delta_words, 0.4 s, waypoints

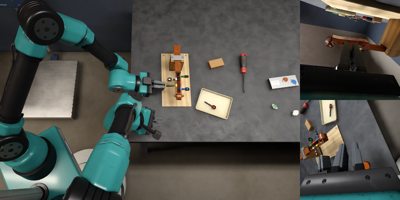R 29 890 217, 70 70 15, -24 42 -87, 12. L 53 952 388, 97 26 0, 0 0 100, 6. Camera 1041, 0 95 32, 100 0 0

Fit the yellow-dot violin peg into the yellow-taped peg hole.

L right 10 near 1 tipaway 2 cw 1 close 6
